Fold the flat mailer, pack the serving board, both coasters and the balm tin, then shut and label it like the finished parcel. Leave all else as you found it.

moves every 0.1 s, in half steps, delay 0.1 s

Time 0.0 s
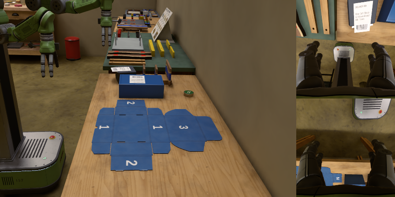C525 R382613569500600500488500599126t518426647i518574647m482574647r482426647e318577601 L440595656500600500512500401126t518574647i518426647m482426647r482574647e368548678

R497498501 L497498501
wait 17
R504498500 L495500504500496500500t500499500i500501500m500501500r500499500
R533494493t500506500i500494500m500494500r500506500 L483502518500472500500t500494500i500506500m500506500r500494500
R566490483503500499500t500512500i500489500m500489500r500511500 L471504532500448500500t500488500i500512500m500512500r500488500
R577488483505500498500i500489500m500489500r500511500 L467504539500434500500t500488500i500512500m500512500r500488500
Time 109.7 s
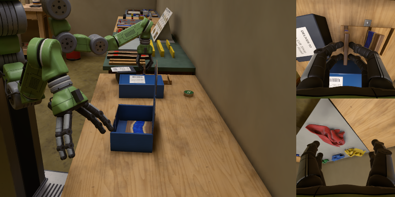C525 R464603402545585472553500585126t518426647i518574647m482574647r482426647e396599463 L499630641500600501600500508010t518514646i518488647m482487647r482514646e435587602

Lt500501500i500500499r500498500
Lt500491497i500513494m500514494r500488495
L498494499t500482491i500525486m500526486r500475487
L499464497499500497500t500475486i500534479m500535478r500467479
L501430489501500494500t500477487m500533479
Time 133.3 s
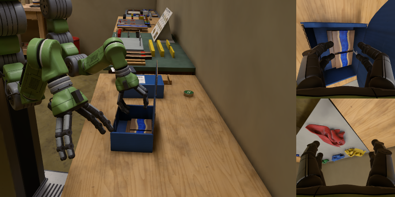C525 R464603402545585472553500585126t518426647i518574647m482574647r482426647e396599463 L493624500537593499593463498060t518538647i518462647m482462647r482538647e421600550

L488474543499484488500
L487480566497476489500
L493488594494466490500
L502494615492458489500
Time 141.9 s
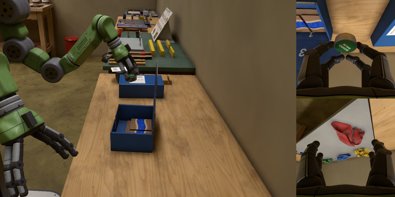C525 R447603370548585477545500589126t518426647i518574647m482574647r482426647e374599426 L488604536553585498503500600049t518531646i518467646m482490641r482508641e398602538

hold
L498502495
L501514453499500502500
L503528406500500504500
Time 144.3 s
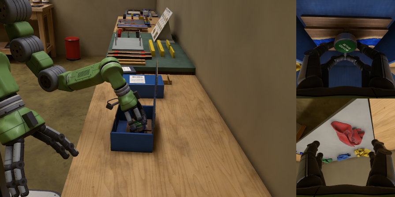C525 R448603371547585476545500589126t518426647i518574647m482574647r482426647e374599426 L499638486547588499502500600049t518531646i518466646m482490641r482508641e402605519

Lt500501500i500499500m500498500r500501500
Lt500502500i500498500m500497500r500502500
L499498502t500502500i500498500m500497500r500503500
Lt500505500i500495500m500491502r500509502
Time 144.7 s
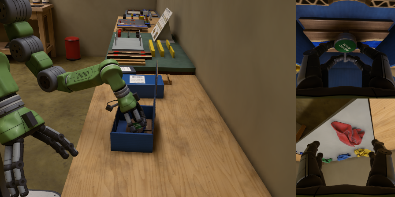C525 R447603371547585476545500589126t518426647i518574647m482574647r482426647e374599426 L498640486547588499502500600054t518534647i518464646m482489641r482510641e402606519

Lt500509500i500491500m500478504r500523504
Lt500507500i500493500m500476504r500525505
Lt500503500i500497500m500481503r500521504
Lt500499500i500501500m500489502r500512502
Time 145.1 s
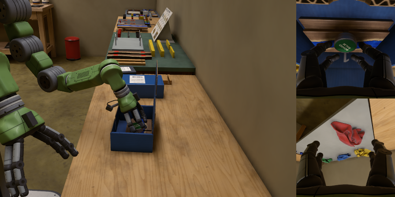C525 R447603371547585476545500589126t518426647i518574647m482574647r482426647e374599426 L498639486547588499502500600068t518541647i518457647m482472645r482527645e402606519

Lt500498500i500503500
Li500503500
hold
Lm500499500r500501500
hold
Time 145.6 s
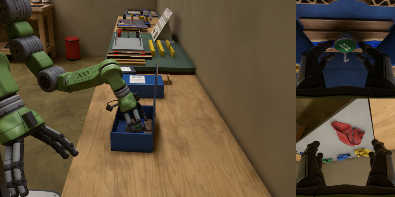C525 R447603371547585476545500589126t518426647i518574647m482574647r482426647e374599426 L498639486547588499502500600065t518540647i518459647m482461647r482539647e402606519

L499498502
L496492503
L483456502
L470418502502502501500t500503500i500498500m500497500r500503500
L467400503505506498500t500508500i500492500m500491500r500509500
L470406504511514497500t500513500i500487500m500486500r500514500
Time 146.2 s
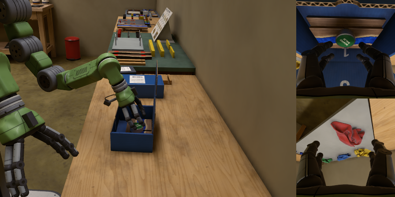C525 R448603371547585476545500589126t518426647i518574647m482574647r482426647e374599426 L496631486547588499503500600065t518540647i518459647m482460647r482540647e402605519

L480420507524530493500t500517500i500483500m500483500r500518500
L490432510535544489500t500519500i500481500m500481500r500519500
L493440510542552486500t500519500i500481500m500481500r500519500
L490442510542554486500i500484499m500484499r500516499
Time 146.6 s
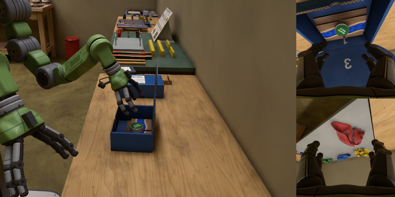C525 R447603371547585476545500589126t518426647i518574647m482574647r482426647e374599426 L491614487552585502522484596100t518559647i518442647m482442647r482558647e401601517

L487442511543554487500m500490499
L487442511542554489500t500505500r500504500
L487444511542554489500t500503500i500498500
L488444514542556489500
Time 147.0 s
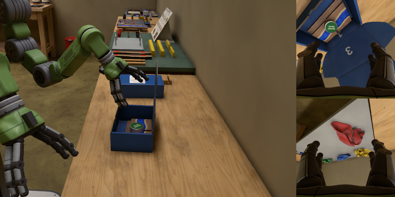C525 R447603371547585476545500589126t518426647i518574647m482574647r482426647e374599426 L490602489561579505553454572126t518572647i518427646m482426646r482574646e398599517

L491444516541556491500
L494446515543554492500
L496450516541552492500
L499454515535548494500
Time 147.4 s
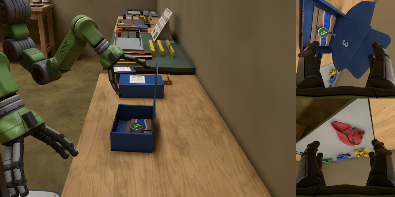C525 R447603371547585476545500589126t518426647i518574647m482574647r482426647e374599426 L488591492568573503570434529126t518574647i518426646m482426646r482574647e397597518

L501468512522532496500
L501484507513516498500
hold
hold
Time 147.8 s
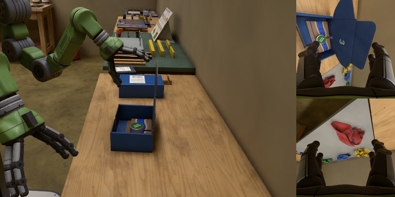C525 R447603371547585476545500589126t518426647i518574647m482574647r482426647e374599426 L489584493570571499571430500126t518574647i518426646m482426646r482574647e397594520

hold
L543492500500500509500
L589488500499500518500
L605494500498500524500
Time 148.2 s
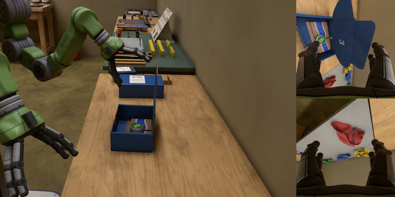C525 R447603371547585476545500589126t518426647i518574647m482574647r482426647e374599426 L489584493570571499571430498126t518574647i518426646m482426646r482574647e400593519

L593510500500500525500
L572522500500500521500
L554534502500500513500
L544544503498500508500
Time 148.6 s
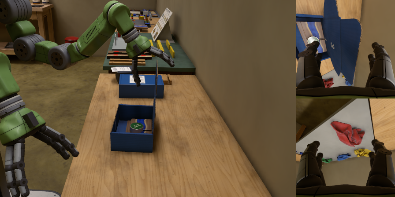C525 R448604371547585476545500589126t518426647i518574647m482574647r482426647e374599426 L511586493555584499584445498126t518574647i518426646m482426646r482574647e418578516

L539546503499500506500
L530540503
L517528502
L506516501
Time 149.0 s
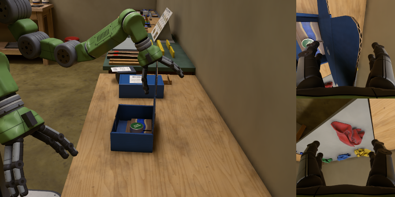C525 R447603371548585476545500589126t518426647i518574647m482574647r482426647e374599426 L519594493550587499587450498126t518574647i518426646m482426646r482574647e424577516

hold
L495500502499500497500
L491500504500500496500
L478506504499500486500
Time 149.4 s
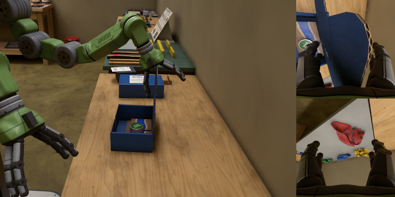C525 R447603371547585476545500589126t518426647i518574647m482574647r482426647e374599426 L520597493551586499586449498126t518574647i518426646m482426646r482574647e423578517

L464512503499500477500
L458520502499500468500
L462524502499500463500
L470534502499500461500
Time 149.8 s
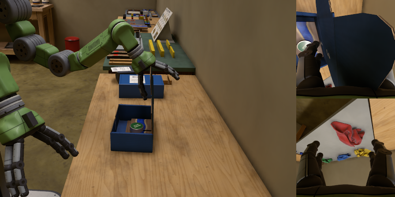C525 R448603371547585477545500589126t518426647i518574647m482574647r482426647e374599426 L515598493563577499577436498126t518574647i518426646m482426646r482574647e413589518

L482548504500500462500
L496560503499500463500
L510566503500500462500
L520554502498500458500
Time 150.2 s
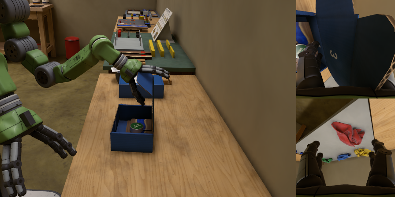C525 R446603371548585476545500589126t518426647i518574647m482574647r482426647e374599426 L510601493580560498560420499126t518574647i518426646m482426646r482574647e398604522

L518550501499500461500
L509532500498500474500
L502516501r500501499
Lt500498500r500499500
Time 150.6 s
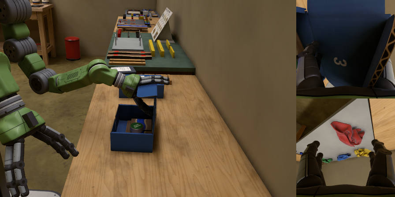C525 R448603371547585476545500589126t518426647i518574647m482574647r482426647e374599426 L514610493593536498536407500126t518576646i518426646m482426646r482575646e390612525

hold
Lt501497501
Lr500498501
Lt501497501
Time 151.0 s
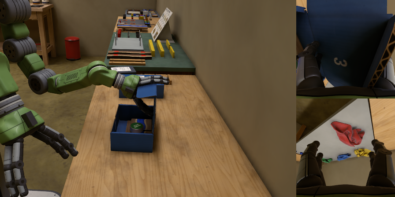C525 R447603371547585476545500589126t518426647i518574647m482574647r482426647e374599426 L514611493593535498535407500126t518575646i518426646m482426646r482576646e389612525

L480502503t500497502r500497502
L444488504t500496502
L410478511
L393478522t499498501r500498501
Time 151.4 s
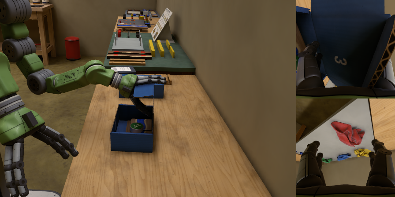C525 R448603371547585476545500589126t518426647i518574647m482574647r482426647e374599426 L510610493593536498536407500126t519573647i518426646m482426646r482574647e386613527

R500496509500494500500t500505500i500495500m500495500r500505500 L393486533501500503500t499501499i500506500m500506500r500500499
R514494521499484502500t500511500i500489500m500489500r500511500 L407496543501500507500t500502499i500511500m500511500
R533492540497470501500t500511500i500489500m500489500r500511500 L430500551499500515500t500502499i500512500m500512500r500501499
R553488562496452503500t500510499i500490499m500490499r500510499 L451504558496500525500i500512500m500512500
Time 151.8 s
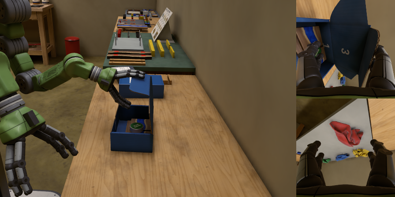C525 R449603372548585479540500592121t518431647i518569647m482569647r482431647e375599426 L489607499593538497538407499126t518573647i518431647m482432647r482573647e370616534

R565486578497440505500t500507499i500490499m500490499r500510499 L465500561494500533500i500512500m500512500
R571486584497434505500t500506500i500489500m500489500r500510500 L473494563493500537500i500512500m500512500
R571486584496434503500t500505500i500488500m500488500r500511500 L482484563492502536500i500512500m500512500
R569484583496434503500t500506500i500488500m500488500r500512500 L495474561492504536500i500512500m500512500r500498501
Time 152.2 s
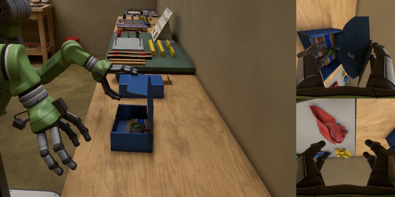C525 R461601387550586496502503600097t518443646i518555646m482556646r482444647e381594424 L480607511583556495556417503112t518574646i518446647m482446647r482576645e367613536

R568484584498436504500t500507500i500488500m500488500r500511500 L509466555491504538500i500512500m500512500
R569484583498436504500t500508500i500488500m500488500r500512500 L525460546488504539500i500512500m500512500
R571484584496434503500t500508500i500488500m500488500r500512500 L542460536488506539500i500512500m500512500
R571484584495434504500t500509500i500488500m500488500r500512500 L553462528488506539500i500512500m500512500
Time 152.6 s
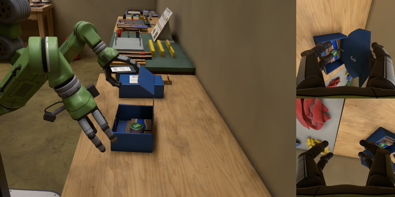C525 R476598405544588517456505590075t518450647i518542647m482542647r482457647e392587423 L481601522565575488576435506098t518574647i518460647m482460647r482574646e383605536

R573484585497434505500t500509500i500488500m500488500r500512500 L559466521485508540500i500512500m500512500
R573482585498434504500t500510500i500488500m500488500r500512500 L564472512485508540500t500495501i500502500m500502500r500496502
R573482585496434503500t500512500i500495500m500495500r500505500 L567478507485510540500t500486502i500508498m500508498r500486504
R573484585496434503500t500512500i500495500m500495500r500506500 L569484503484512542500t500490500i500504500m500504500r500495500
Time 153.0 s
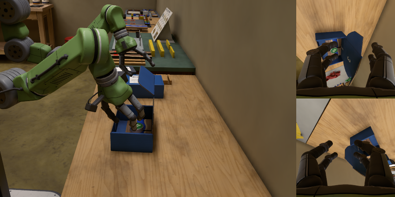C525 R491595423528590533419504559050t518461647i518528647m482528647r482471647e408575424 L493595526540589477592460506085t518573647i518472647m482472647r482574647e407587539

R569484583496436503500t500512500 L567488502484512539500t500489499r500493499
R564486575496444503500t500502500i500494499m500494499r500507499 L562492499485510535500t500489499i500502501m500502501r500495498
R552486564497452501500t500501500i500499500m500499500r500502500e549456515 L549494497488510530500t500485499r500492498e580394511
R530488541500468500500t500502499i500498499m500498499r500502499e539484512 L529496497492506519500t500483499r500490499e551422507
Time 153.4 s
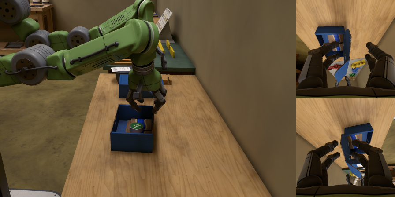C525 R504593439510592539402502522033t518474647i518524647m482524647r482476647e427557428 L506592526514593466599485501068t518560647i518476646m482476646r482565648e429564543

R513492518500484500500t500508499i500492498m500492498r500508498 L509498496495502509500t500485500i500501500r500490500
Rt500502500i500501500m500501500r500499500 L497502496t500488500r500488500
Rt500501500i500498500m500498500r500502500 Lt500488500r500488500
Rt500499501i500505501m500505501r500495501 Lt500488500r500488500
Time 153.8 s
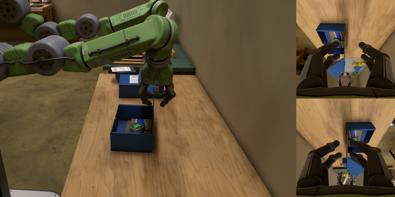C525 R510592446502592539400501501025t518478646i518518645m482519645r482481646e434553431 L511591526500592460600499498048t518540647i518477647m482477647r482553647e436553545

Lt500488500r500488500
R497500501 Lt500495500r500488500
Lt500495500r500488500
L496500498r500488500
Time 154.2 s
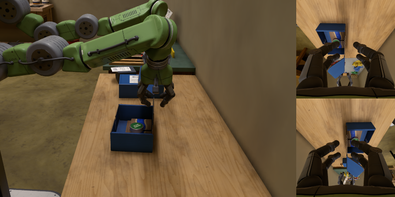C525 R510591446502592539400502502029t518477647i518522646m482522646r482478646e434554431 L511591525501592460600498498033t518526647i518477647m482477647r482537647e436553545

L496500498i500502499m500503499r500498499
Lt500493498i500510497m500510497r500492498
Lt500499500i500499500m500499500r500495500
R496498500 Lt500501500i500498501m500497501
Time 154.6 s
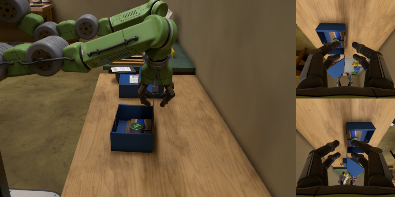C525 R510591446502592539400502502029t518477647i518522646m482523646r482477646e434554431 L512592525501592460600498498027t518522646i518479646m482480646r482529646e436554544

Rt500501499 Lt500502501i500497502m500497502r500501501
R495508504i500499500m500499500r500501500 L496510495t500498501i500502501m500502501r500497501
R494524511t500504499i500495499m500495499r500505499 L494526490t500497500i500503500m500503500r500495500
R496536516t500502500i500498500m500498500r500502500 L494538486502500501500r500495500
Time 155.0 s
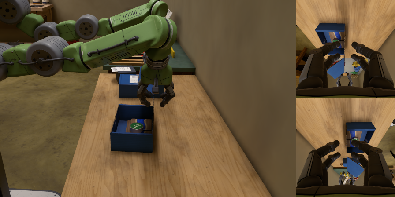C525 R510592446502592539400502502028t518478646i518522646m482523646r482478646e434554431 L512592525501592460600498498027t518522647i518479647m482479647r482525647e436554544

R495540518t500501500i500498500m500498500r500502500 L497538485t500497499i500504499m500504499r500497499
R495530513t500504499i500494498m500494498r500507498 L498528487t500494498i500509497m500509497r500493497
R496516507t500503501i500497501m500497501r500504501 L497514494t500495500i500505500m500505500r500495500
Rt500503501i500497501m500497501 Li500503501m500504501
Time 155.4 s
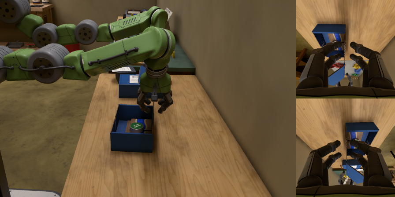C525 R510600450502592539400502502022t518481646i518519646m482519646r482481646e433560432 L511600522500592461600499498018t518517646i518484646m482483646r482519646e435559542

Rt500502501i500498501m500498501r500502501 L496500500t500498501i500502501m500502501
R496500500t500505500i500496500m500496500r500505500 L496500500t500496501i500504501m500504501r500496501
Rt500505500i500495500m500495500r500505500 Lt500496500i500505500m500505500r500495500
R497500501t500505500r500505500 L496502498t500495500i500505500m500505500r500495500
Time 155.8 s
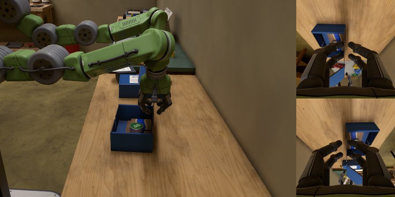C525 R510600450502592539400502502016t518484647i518516646m482516646r482485647e433561433 L511601522501592461600499498010t518514646i518487646m482487647r482516647e435560542

R497500501t500505500i500496500m500496500r500505500 Lt500495500i500506500m500506500r500494500
Rt500505500i500495500m500495500r500505500 Lt500495500i500505500m500506500r500495500
Rt500505500i500495500m500495500r500505500 Lt500501500i500501500m500500499r500495500
Rt500505500i500495500m500495500r500500499 Lt500497499i500504498m500504498r500497499
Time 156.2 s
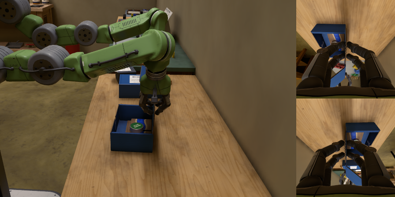C525 R510601450502592539400502502005t518490647i518511646m482511646r482490647e433561433 L511601521501592461600499498001t518509647i518492647m482492647r482510647e435560542

Rt500500499i500500499m500495500r500500499 Lt500493497i500510495m500511495r500492496
Rt500504498i500494497m500495498r500507497 Lt500488495i500516492m500517492r500486493
Rt500508495i500488494m500489494r500514494 Lt500487494i500518491m500519491r500484492
Rt500513494i500483492m500485491r500519491 Lm500517491
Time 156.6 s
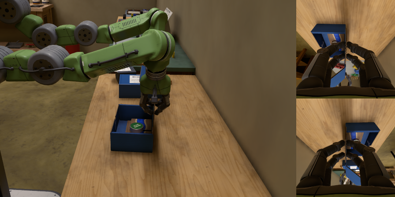C525 R510601450502592539400502502000t518493647i518508646m482507647r482491646e433561433 L511601521501592461600499498000t518507647i518493647m482493647r482507646e435560542

Rr500518492 L496496500
Rt500511495m500486493
Lm500517492
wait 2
R490498501500516500500 L491496500500486500500
R485498503500532500500 L487496500500470500500
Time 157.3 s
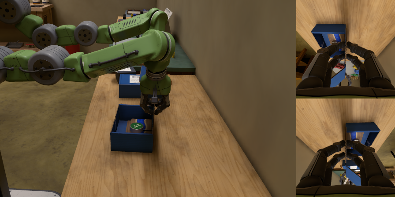C525 R510601450502592539400502502000t518494646i518508646m482507646r482493646e433561433 L511601521501592461600499498000t518507647i518493646m482493647r482507646e435560542

R482498504500538500500 L480496498498462499500
R482498504500538500500 L480496498498462499500
R484498505502538501500m500484492r500515493 L483498498500462500500
R484500505502538501500 L487500495500462500500
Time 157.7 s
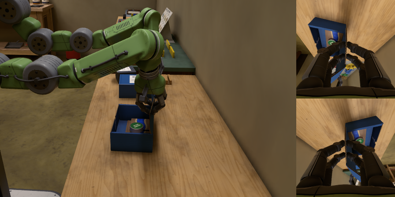C525 R508601450512592537404502527000t518494646i518507646m482508646r482494646e427570434 L509601521510592462598498522000t518507647i518494646m482493647r482507646e429569542

R486500506500538500500 L487498495500462500500
R486498509500538500500 L485498494497462501500
R486498509502538501500 L485498494497462501500
R486498509503538499500 L486498492498462499500
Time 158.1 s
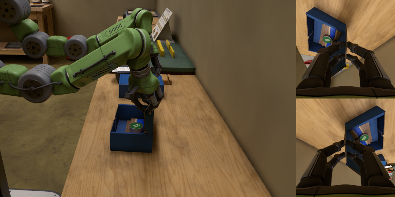C525 R505601451522592533415502552000t518493646i518507646m482508646r482494646e422577435 L507601520520592466588498548000t518507647i518494646m482493647r482507646e424576540

R486500509501538498500 L487498491500462500500
R485500510501538498500 L485498490498462499500
R487500511503538499500 L485500490498462499500
R487500511503538499500 L488500489499462497500
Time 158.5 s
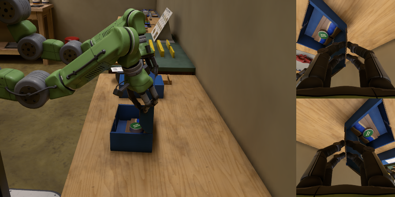C525 R503601453531591526432502573000t518493646i518507646m482508646r482494646e417583438 L505601519529592472572498570000t518507647i518494646m482493647r482507646e419582538

R487500511501538498500 L488500489499462497500
R489500512502538496500 L486500488497462496500
R489500512502538496500 L486500488497462496500
R488502514503538495500 L486500488496462495500
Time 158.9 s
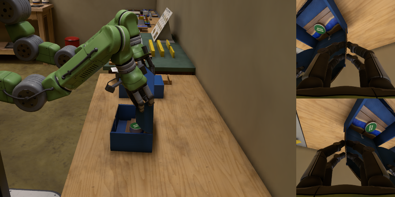C525 R501601455537591519451502587000t518493646i518507646m482508646r482494646e413588442 L503601517537591480553497585000t518507647i518494646m482493647r482507646e415587534

R486502513502538492500 L486502488497462494500i500516492
R486504513502536492500 L484502487498464492500
R484504512504536488500 L483504486497464489500
R480508512506534485500 L482506488494466486500
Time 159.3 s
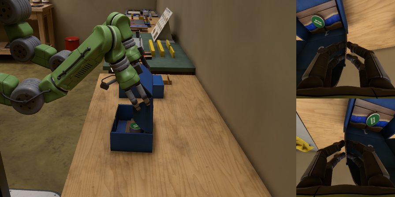C525 R499602457546588508480502598000t518493646i518507646m482508646r482494646e409593446 L500602515546588490525498597000t518507647i518494646m482493647r482507646e410592531

R477510513505532482500i500486493m500483491r500514493 L477510488493468483500
R475514512504530480500 L474514488494470478500
R470518509504524472500e421532503 L470518493495476472500e468530496
R468524505502516467500 L466524495497484469500e417556510
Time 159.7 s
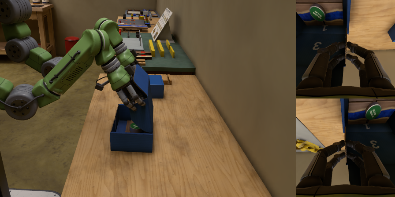C525 R495603459557582498503500600000t518493646i518507646m482508646r482494646e400600448 L496603513557582499501500600000t518507647i518494646m482493647r482507646e401600528

R464530503501508464500 L462530498498492462500
R463534501500502462500 L463534501499498461500
R468534501499500461500 L468534501499500461500
R470538500499500461500 L470538502499500461500
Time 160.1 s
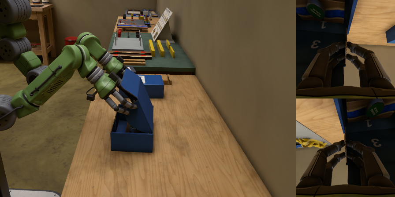C525 R489608460575565494510497599000t518494646i518507646m482508646r482494646e380611446 L490608512576565502494503600000t518507647i518494646m482493647r482507646e383611531

R472540501500500462500 L471540503499500461500
R473540499500500462500 L474542502499500461500
R478542499499500461500 L478544504499500461500
R480544498499500461500 L480544503499500461500
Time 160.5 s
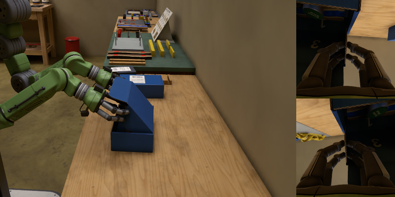C525 R483615460590543494509494599000t518493646i518507646m482508646r482494646e360618440 L484614513591542502496505600000t518507647i518494646m482493647r482507646e362618538

R482544499499500461500 L482546504499500461500
R484544500499500463500t500509496i500490496m500486494r500510496 L485544503499500463500t500490496i500512495m500514494r500489495
R489530503500498475500t500503499i500496499m500495498r500503499 L489530499501502478500t500497499i500504499m500505498r500497499
R494512503t500499500i500501500m500501500r500499500 Lt500501500i500499500m500500499r500501500
